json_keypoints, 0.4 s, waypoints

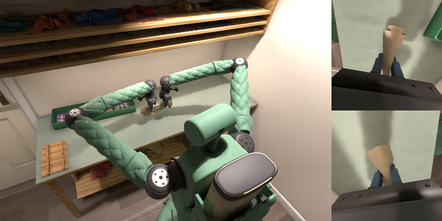R 679 -94 124, 0 -1 -100, -100 2 0, 22. L 681 31 124, 0 0 -100, 100 -1 0, 22. Base. Camera -263 420 1045, 64 -36 -68, -45 -89 4
{"right": {"points": [679.4, -93.0, 244.2, 700.1, -94.0, 124.2, 658.6, -93.3, 124.2]}, "left": {"points": [680.7, 31.0, 243.9, 702.1, 30.8, 124.0, 659.8, 31.4, 123.9]}, "base": [0.0, 0.0, 0.000]}

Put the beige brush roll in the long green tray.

{"right": {"points": [704.6, -57.9, 270.8, 724.0, -58.1, 150.7, 683.9, -57.0, 150.9]}, "left": {"points": [706.4, 66.2, 271.1, 726.9, 66.0, 151.1, 686.3, 67.0, 151.0]}}
